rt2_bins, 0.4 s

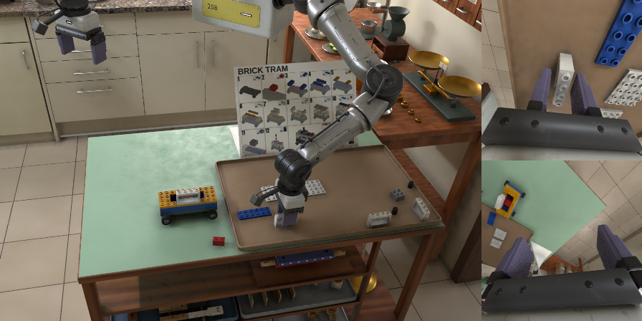R 593 -140 437, 0 0 -100, 0 -100 0, 94. L 476 404 40, 0 0 -100, -74 -68 0, 31. Base. Camera 1385 711 958, -71 -36 -61, -47 88 4

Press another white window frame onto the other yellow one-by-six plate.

0 128 128 128 128 128 128 0 128 128 128 128 128 128 254 128 128 128
